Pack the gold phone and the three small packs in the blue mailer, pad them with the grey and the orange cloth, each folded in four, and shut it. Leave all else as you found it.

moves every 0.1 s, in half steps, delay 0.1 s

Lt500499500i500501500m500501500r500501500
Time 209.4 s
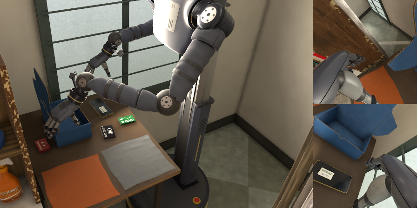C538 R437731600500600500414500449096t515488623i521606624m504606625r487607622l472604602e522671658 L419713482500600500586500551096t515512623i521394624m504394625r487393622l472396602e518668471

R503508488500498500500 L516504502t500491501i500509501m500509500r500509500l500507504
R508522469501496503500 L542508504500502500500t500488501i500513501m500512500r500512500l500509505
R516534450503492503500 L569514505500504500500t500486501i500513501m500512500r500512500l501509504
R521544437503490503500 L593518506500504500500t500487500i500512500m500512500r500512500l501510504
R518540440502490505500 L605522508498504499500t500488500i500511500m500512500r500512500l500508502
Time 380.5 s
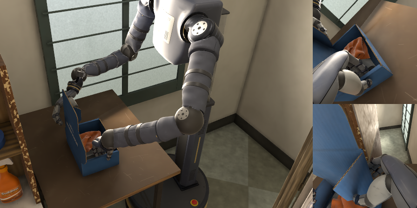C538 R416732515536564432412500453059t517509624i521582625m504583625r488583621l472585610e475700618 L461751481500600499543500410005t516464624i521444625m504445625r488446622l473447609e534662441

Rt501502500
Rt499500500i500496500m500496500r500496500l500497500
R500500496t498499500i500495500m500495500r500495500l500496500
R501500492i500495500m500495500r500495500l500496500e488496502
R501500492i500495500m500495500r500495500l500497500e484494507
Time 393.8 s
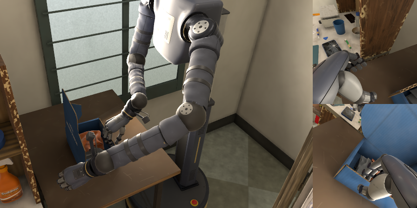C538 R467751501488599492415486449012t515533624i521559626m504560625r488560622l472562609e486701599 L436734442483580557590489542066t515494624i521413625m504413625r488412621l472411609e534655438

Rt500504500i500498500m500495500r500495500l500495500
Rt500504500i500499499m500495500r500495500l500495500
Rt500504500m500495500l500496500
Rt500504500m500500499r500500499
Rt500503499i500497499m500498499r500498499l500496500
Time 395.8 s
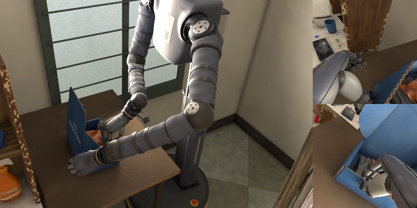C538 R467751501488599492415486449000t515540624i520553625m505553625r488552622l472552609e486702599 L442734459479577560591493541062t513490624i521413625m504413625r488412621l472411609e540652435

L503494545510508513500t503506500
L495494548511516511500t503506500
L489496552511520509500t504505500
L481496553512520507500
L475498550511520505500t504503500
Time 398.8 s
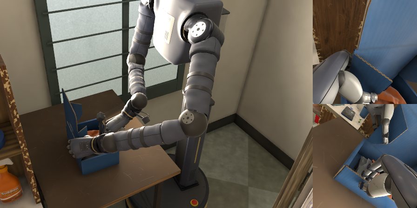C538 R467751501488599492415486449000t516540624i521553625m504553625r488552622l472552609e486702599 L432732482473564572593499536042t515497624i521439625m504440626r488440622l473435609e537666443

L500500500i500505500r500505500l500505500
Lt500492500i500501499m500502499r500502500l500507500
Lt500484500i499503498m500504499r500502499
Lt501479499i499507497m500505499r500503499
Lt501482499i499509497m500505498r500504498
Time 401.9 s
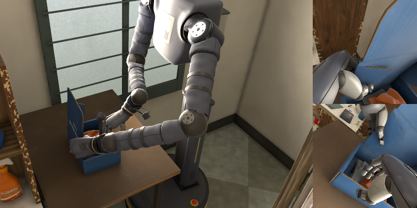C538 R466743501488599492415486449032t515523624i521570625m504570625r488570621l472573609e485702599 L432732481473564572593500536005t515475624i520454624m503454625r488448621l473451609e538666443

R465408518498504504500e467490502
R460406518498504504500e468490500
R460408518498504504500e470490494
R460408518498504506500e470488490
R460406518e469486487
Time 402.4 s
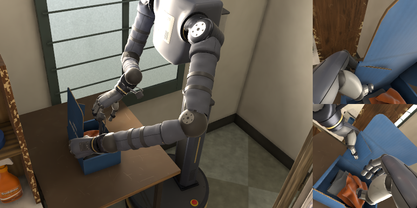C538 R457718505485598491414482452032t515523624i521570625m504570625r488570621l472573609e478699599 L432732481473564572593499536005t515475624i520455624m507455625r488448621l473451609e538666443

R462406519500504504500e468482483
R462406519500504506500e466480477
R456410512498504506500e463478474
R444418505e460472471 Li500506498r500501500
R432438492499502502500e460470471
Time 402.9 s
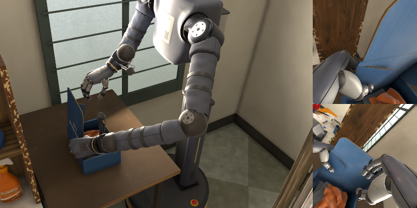C538 R445693510480597490413477455032t515523624i521570625m504570625r488570621l472573609e468695594 L432732481473564572593499536005t515475624i520454624m507455625r488448621l473451609e538666443

R424464475e463470474
R429484468 Li499504499m498509495
R444492473
R466498484
R485498494
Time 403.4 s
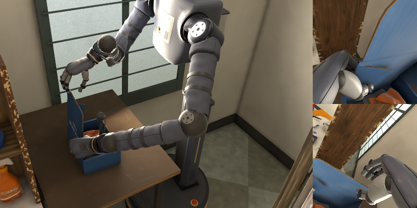C538 R429683505479597490413477456032t515523624i521570625m504570625r488570621l472573609e460687587 L432732481473564572593499536005t515475624i521454624m505455625r488449621l473451609e538666443

hold
hold
hold
hold
Le506512507
Le513522512
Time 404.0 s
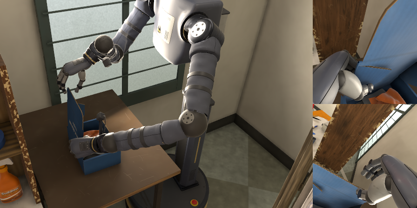C538 R425683504479597489413476456032t515523624i521570625m504570625r488570621l472573609e459687587 L432732481473564572593499536005t515475624i521454624m504455625r488449621l473451609e538666443

Le514526514
Le515528517
Le515530521
Le515532526
Le514532525
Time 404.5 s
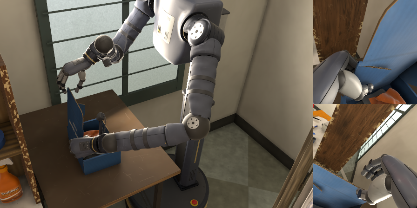C538 R425683503479597489413476456032t515523624i521570625m504570625r488570621l472573609e459687587 L432732481473564572593499536005t515475624i521454624m504455625r488449621l473451609e542673447

hold
hold
hold
L503504499498504499500t499489497m501508495
L507504499498506499500t499495499i500502499m500504498
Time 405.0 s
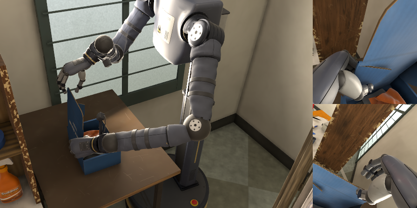C538 R425683504479597489413476456032t515523624i521570625m504570625r488570621l472573609e459687587 L432732481473564572594500535005t515474624i521454624m504455625r488449621l473451609e543677450

L509504499500508500500t500501500i500499500m500499500
L512504498500508500500t500502500i500499500m500499500r500498500l500498500
L512504498501508498500t500503500i500498500m500498500r500496500l500496500
L512504496501508498500t500503499i500498499m500497499r500495500l500495500
L510504497498508499500t499507500i501483501m500489500r500488500l499486500
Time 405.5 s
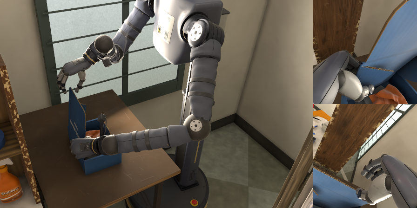C538 R425683504479597489413476456032t515523624i521570625m504570625r488570621l472573609e459687587 L434732481478564574596500529013t516479624i521450625m503450626r488446621l473448609e544678451

L510502497498508499500t499515500i501474499m501471500r500479501l500476500
L509500495500510500500t499524499i500469498m500461496r500476501l499473500
L512500492500508500500t500530497i499471499m501466497r500474500l500476499
R500500500 L515502489498504499500t501525496i499480501m500479499r500481500l500477496
L518502483t501509499m500491502r500484499
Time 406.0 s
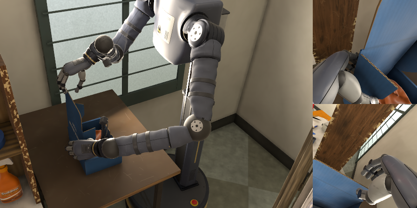C538 R425683504479597489413476456032t515523624i521570625m504570625r488570621l472573609e459687587 L437733480484565575598499521087t515510623i521410624m504406623r488413622l472413609e544678451

L522500479496498498500t500497502i500495501l500492497
L523500475494494500500t500492503m500500501
L524500467492488499500t500492502
L529502462491482496500t500493501
L535502467487478495500
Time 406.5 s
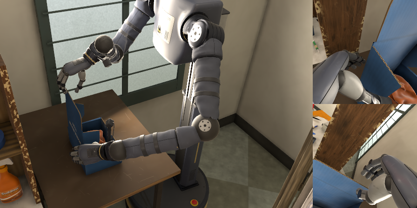C538 R425683503479597489413476456032t515523624i521570625m504570625r488570621l472573609e459687587 L443733472480569570596499528091t515508624i521402626m504401625r488402621l472401605e550676449

L538502477486476492500
L540502493487480490500
L539502505489486491500e535484493
L537508515489486491500e541514515
L532516522487486490500
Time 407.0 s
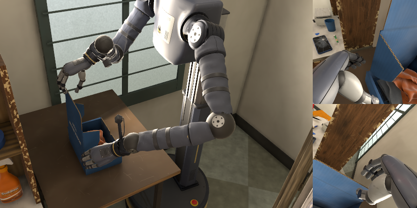C538 R425683503479597489413476456032t515523624i521570625m504570625r488570621l472573609e459687587 L454735469475578557590497544088t515505624i521402626m504401625r488402621l472401605e560666442

L522520526488488493500
L505522524493492495500
L494518519
L494512508
hold
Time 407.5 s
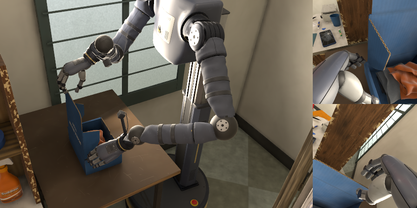C538 R426683504479597489413476456032t515523624i521570625m504570625r488570621l472573609e459687587 L457739474474583550586496551088t515505624i521402626m504401625r488402621l472401605e566675450

L500500500
hold
hold
R499516497499498502500 L500510506
R498532495499496502500 L501522513499500502500
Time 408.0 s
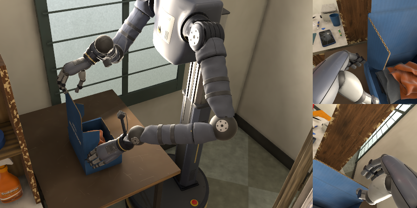C538 R426683503479597489413476456032t515523624i521570625m504570625r488570621l472573609e459687587 L457740475475583550586496551088t515505624i521402626m504401625r488402621l472401605e566675450

R497538497 L502524512
R498532499 L501520507
R500518500 L501518503
L502514501
R500500500 L500510500
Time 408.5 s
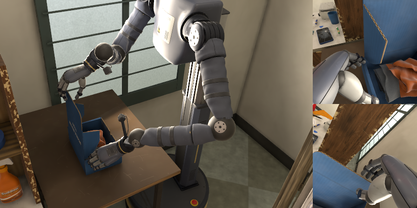C538 R425691503478597489414475455032t515523624i521570625m504570625r488570621l472573609e461689590 L457745477474583549586497551088t515505624i521402626m504401625r488402621l472401605e565678453

hold
Li498500499
hold
hold
Lt499499501i498499500
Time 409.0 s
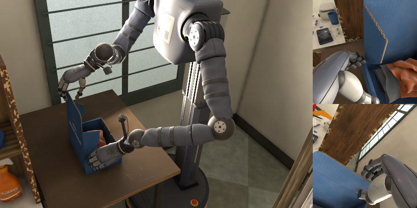C538 R425691503478597489414475455032t515523624i521570625m504570625r488570621l472573609e461689590 L456745477473583549586497551089t516506624i522402625m504401625r488402621l472401605e565679453

Rt500504500i500496500m500495500r500496500l500495500 L502506501501498498500t499498501
Li497499500
Rt500504500i500496500m500495500r500496500l500495500 L502508501
Rt500504500i500496500m500495500r500496500l500495500 L502508501
Ri500496500m500495500r500496500l500495500
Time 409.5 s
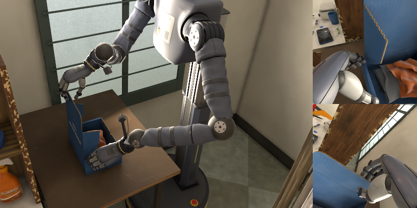C538 R425691503478597489414475455024t515527624i521566625m504565626r488566621l472568609e461689590 L457745477473583550586497551088t515505625i521402625m504401625r488402621l472401605e565679453

Rt500504500i500496500m500494500r500496500l500494500
Rt500504500i500495500m500494500r500496500l500494500
Rt500504500i500495500m500494500r500496500l500494500 Lt499498500
Rt500504500i500495500m500494499r500496500l500494500
Rt500504500i500495500m500494499r500496500l500494500
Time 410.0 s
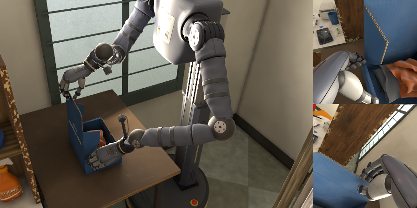C538 R425691503478597489414475455009t515534624i521559625m504555626r488559621l472558609e461689590 L457745477473583550586497551088t515505625i521402625m504401625r488402621l472401605e565679453

Rt500504500i500495500m500496500r500496500 Lt500498500
Rt500504500i500495500m499500500r500496500
Rt500503499i500498499m500499499r500492500l500497500 Lt500498500
Rt501510496i499496497m500496497 Li497500500
Rt502518493i499492496m501493497r500497499
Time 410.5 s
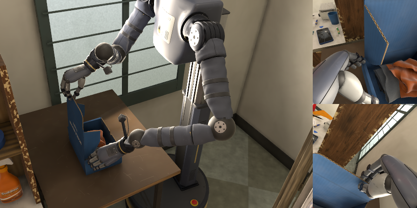C538 R425691503478597489414475455001t515537624i521552625m504553625r487552622l472552610e461689590 L457745477473583549586497551088t515505624i521401625m504401625r488402621l472401605e565679453

Rt502521492r501496498l501498499
R503502503495500507500
R514504508490500520500i500493497m500494497
R521508513484500528500l499500500
R523510514483502532500e516522550 Lt500497501
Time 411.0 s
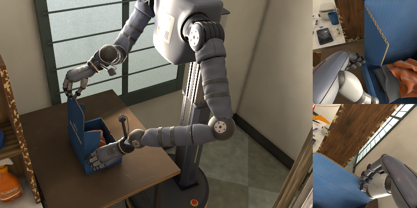C538 R427691503472595485417468455000t515538624i521551624m504551625r487552622l473551609e462691593 L457745477473583549586498551089t515505624i521402625m504401625r488402621l472401605e565679453

R523512514483502532500
R523514514483500532500 Li498501500
R523516512483500532500
R523520512483502532500 Li500501500
R521524513483502532500r501494497l501497499 Li500502500
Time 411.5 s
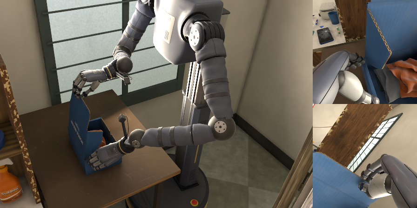C538 R432692506445578471431438463000t515538624i522552624m504552625r487553623l472552610e467696606 L457745477473583549586497552088t516505624i519401625m504401625r488402621l472401605e565679453

R521528511483502532500e517508537
R520532510483502532500e514506529
R518536509481500531500e512506522 Li501502501
R514538508481500531500 Lt498498500
R510538506483502532500
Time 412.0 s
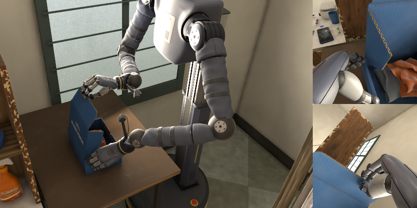C538 R438695510425552460454415475000t515539623i522552624m504552626r487554623l472553610e472699615 L457746477473583549585497552088t516504625i520401625m504401625r488402621l472401605e565679453

R509538504483502532500
R507538503483500532500 Li501502500
R506538502481500531500t502517493m501492496 Lt497499500
R504536502481500531500
R501538498483500532500
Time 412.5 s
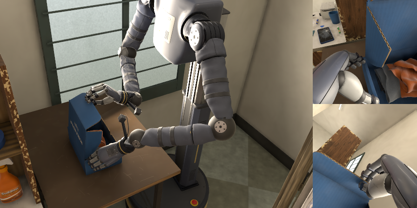C538 R442703512413516454486401492000t515539624i522552624m504552625r487553622l472550609e473699614 L457746476473583549585497552088t516505624i521402625m504401625r488402621l472401605e566679453

R497542497483500532500
R493544495483500530500
R487544490485500526500
R487532490488500519500 Li501502501
R492516494494500508500
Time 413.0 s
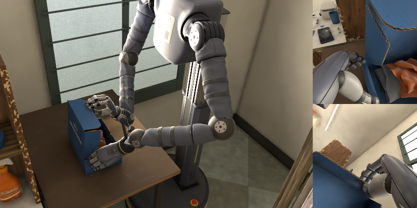C538 R440712511413485454514401507000t515539624i522552624m504552625r488552622l473549609e476699598 L457746476473583549585497552088t516505624i521402625m504401625r488402621l472401605e566679453

Lt497498500
hold
Lt498499500
R499496497504500491500t501509497i499496499m500496499r500498499
R500484500511500479500t500501500i500501500m500500501r500500501
R504472502515500469500t500499500i500502500m500502500r500502500l500502500 Li500501500
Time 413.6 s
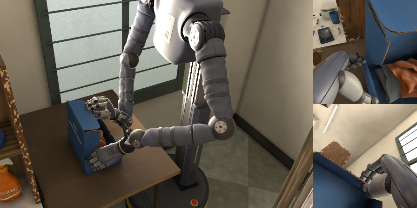C538 R440713511413484454514401507000t515538624i521552624m504552625r487552622l473549609e477698596 L457746476473583549585497552087t514504624i521402626m504401625r488402621l472401605e566679453

R505468504518500466500t500498500i501503500m500503500r500503500l500503500
R501470503518498466500t500497500i500503500m500504499r500505500l500504500
R497474501518498466500t500492500i500508500m500510500r500510499l499511500 Lt499499501
R494480498518500466500t500484500i500519500m500522500r500519499l499522501
R493482497517500468500t500478500i500525500m500520499r500521500l499523501e499500523 Lt500499500
